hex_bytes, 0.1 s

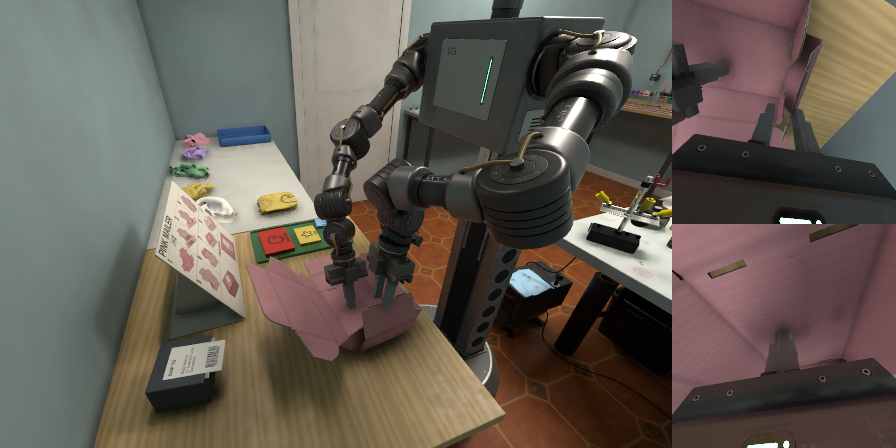R 41 650 620, 16 91 -39, 93 0 38, 0. L 106 520 514, -12 98 -15, 44 -8 -90, 26. Base. Camera 667, 0 53 85, 100 0 0

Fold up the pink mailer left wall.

800800800800800800FFF800800800800800800AEC800800800
